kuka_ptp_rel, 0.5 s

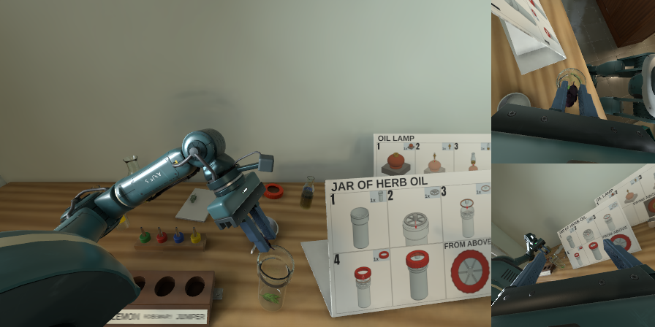R joints -10 44 61 111 -52 88 -19, 326 -410 309, 60 80 -7, 72 -57 -39, 110. L joints 45 54 -29 132 -78 88 -23, 332 130 195, 0 -61 -79, -100 0 1, 21. Torso joints 346. Base. Head 30 30. Camera 108 45 499, 75 43 -50, 50 -87 0

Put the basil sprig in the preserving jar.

L: PTP_REL {A1 0.16, A2 -1.32, A3 -1.27, A4 -0.05, A5 -1.29, A6 -0.23, A7 0.67}
L: GRIP(18.1)
